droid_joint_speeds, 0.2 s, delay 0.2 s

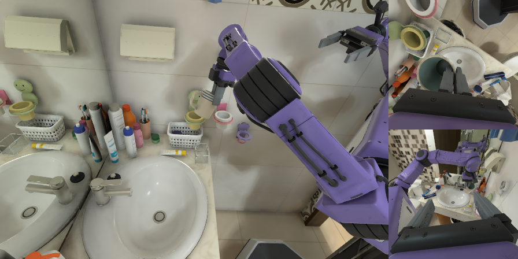R joints 144 96 93 137 125 66 -34, 305 -159 550, 41 86 -29, 91 -38 17, 94. L joints 127 18 64 75 80 116 -105, 553 111 348, 4 17 -98, -91 42 4, 10. Torso joints 784. Camera 185 623 684, 53 -59 -61, -71 -70 7

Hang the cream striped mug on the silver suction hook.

[0.00, 0.00, 0.00, 0.00, 0.00, 0.00, 0.00, 0.00, 0.04, -0.40, 0.06, -0.25, -0.03, -0.06, -0.55, 1.00, 0.000]
